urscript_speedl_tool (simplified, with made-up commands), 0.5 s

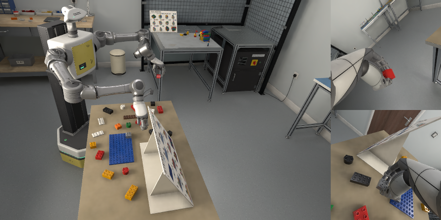R -73 815 940, 0 100 0, 27 0 -96, 25, tips 15 30 134, 25 71 135, 7 71 135, -11 47 60. L 0 787 1540, 0 100 0, -100 0 -2, 25, tips 15 -30 134, 26 -71 135, 7 -71 135, -11 -47 60. Base. Camera 884, 4 59 80, 100 -7 0

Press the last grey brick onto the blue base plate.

right: speedl(in_tool([-0.151, 0.150, 0.015, 0.00, 0.00, 0.04]), a=5)
right: rq_move(229)
right: set_thumb([0.000, 0.000, 0.000])
right: set_index([0.000, 0.000, 0.000])
right: set_middle([0.000, 0.000, 0.000])
right: set_ring([0.000, 0.000, 0.000])
left: speedl(in_tool([0.001, 0.000, 0.000, 0.00, 0.00, 0.00]), a=5)
left: rq_move(231)
left: set_thumb([0.000, 0.000, 0.000])
left: set_index([0.000, 0.000, 0.000])
left: set_middle([0.000, 0.000, 0.000])
left: set_ring([0.000, 0.000, 0.000])
set_base([0.000, 0.000, 0.000])
